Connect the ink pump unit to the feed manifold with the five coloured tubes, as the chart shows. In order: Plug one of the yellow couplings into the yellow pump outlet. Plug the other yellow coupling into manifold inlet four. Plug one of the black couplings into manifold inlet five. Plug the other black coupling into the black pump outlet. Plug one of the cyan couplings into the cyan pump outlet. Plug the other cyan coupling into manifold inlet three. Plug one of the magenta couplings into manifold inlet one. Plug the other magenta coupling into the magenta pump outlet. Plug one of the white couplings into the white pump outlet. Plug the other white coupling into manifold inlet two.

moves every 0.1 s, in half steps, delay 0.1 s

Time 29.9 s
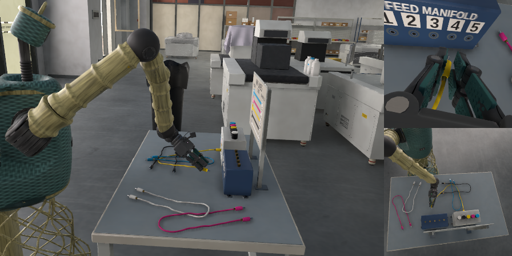C518 R519659608577561482475503403014e459524552

R537526480495476485500
R528526489496488492500
R519518494
R509508499
hold
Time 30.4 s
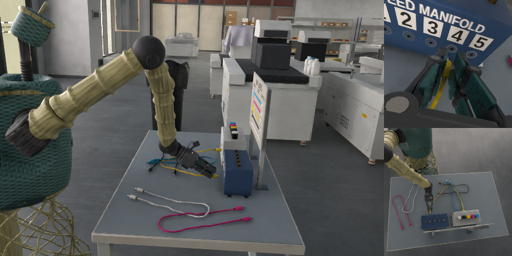C518 R528665603585552496495500400014e464530547

hold
hold
R503498499501500498500
R508498496
R510498495
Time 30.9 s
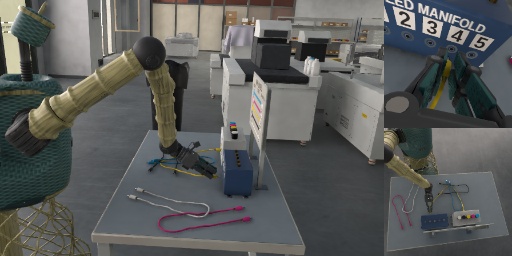C518 R528665603585552496495500400014e464531547

R510498497
R509496499
R510496497499500497500
R510498497
R509500499e500500504
